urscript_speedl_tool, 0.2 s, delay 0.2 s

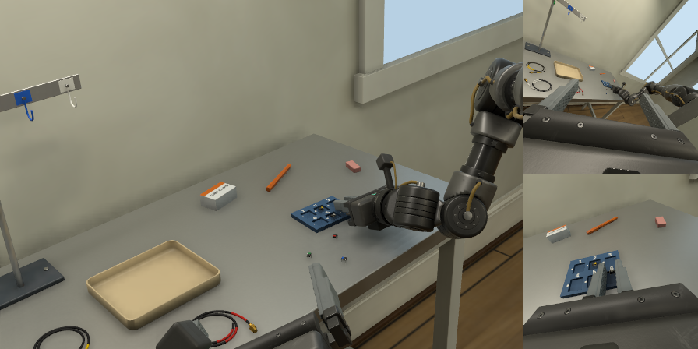R 125 660 1159, -52 35 78, 83 0 56, 17. L -28 361 457, -6 7 100, 91 -40 8, 110. Camera 684, -3 45 89, 100 7 0

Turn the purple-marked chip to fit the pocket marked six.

speedl(in_tool([0.008, -0.005, 0.004, 0.01, -0.38, 0.00]), a=5) # right
rq_move(216) # right
speedl(in_tool([0.000, 0.000, 0.000, 0.00, 0.00, 0.00]), a=5) # left
rq_move(0) # left
